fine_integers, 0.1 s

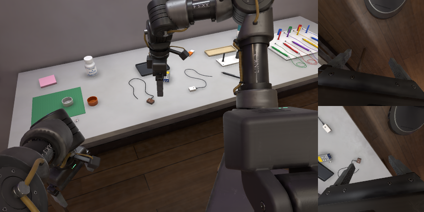R 422 -489 166, 0 0 -100, -38 92 0, 99. L 501 -70 71, 0 0 -100, 0 100 0, 110. Camera 122 143 690, 33 -66 -67, -91 -42 -3
42204,-48871,16559,6154,-30800,-61,9900,50118,-6955,7063,-8,-31412,-9,11000

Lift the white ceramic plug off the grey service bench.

41597,-51224,15231,12168,-28947,-62,9401,50111,-6962,7050,-7,-31413,-8,11000
